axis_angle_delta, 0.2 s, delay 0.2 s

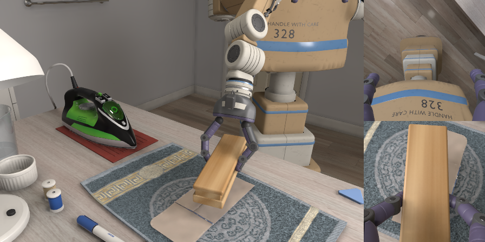R 618 -380 832, 44 -23 -87, -47 -88 0, 46, tips 0 -31 145, 0 32 146. L 280 -48 1154, 0 0 -100, 0 -100 0, 126, tips 0 75 146, 0 -74 147. Camera 1166 -524 1184, -91 8 -41, 9 100 0

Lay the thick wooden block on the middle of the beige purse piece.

right position: 2.3 -2.6 -1.6; rotation: 0.01 0.00 -1.00 15.7; gripper: 3.1; thumb: 0.0 3.1 -1.2; index: 0.0 -4.5 -1.9
left position: 0.0 0.0 0.0; rotation: 0.39 0.92 0.00 0.1
